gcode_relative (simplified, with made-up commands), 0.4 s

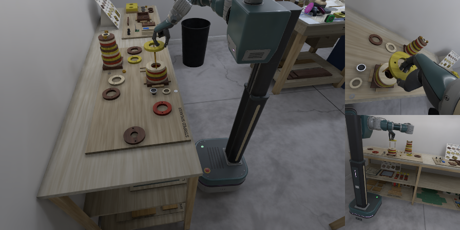R 421 -193 1114, 2 -1 -100, 95 -30 2, 23, tips 15 29 123, 24 67 125, 6 67 125, -10 43 56, -22 42 51. Base. Camera 416 816 1584, -3 -70 -71, -100 6 -1

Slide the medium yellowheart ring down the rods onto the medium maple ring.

G91 G1 X-0.6 Y0.2 Z-8.3 A-0.2 B-0.1 C-0.8 S7.9
